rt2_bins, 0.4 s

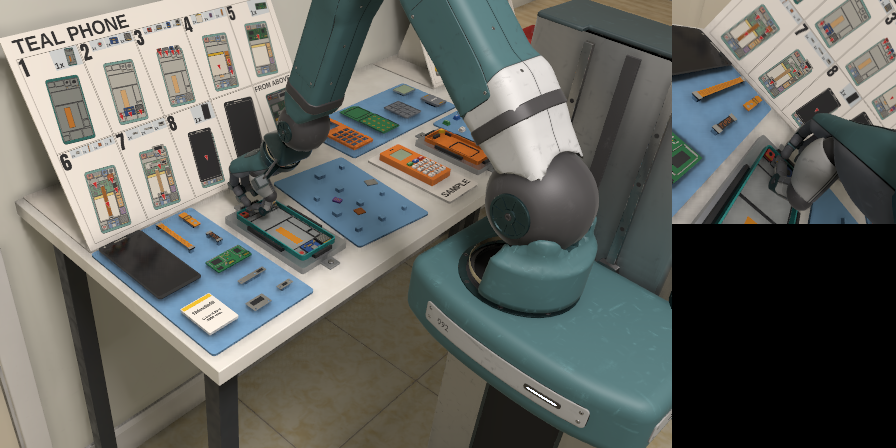R 53 -506 819, -8 0 -100, 8 -100 0, 1, tips 18 35 106, 19 58 108, 7 44 67. Base. Camera 662 290 1507, -58 -57 -58, -73 68 7

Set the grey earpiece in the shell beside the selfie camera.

0 128 128 128 128 128 128 238 128 123 129 128 133 129 128 128 128 128 128 128
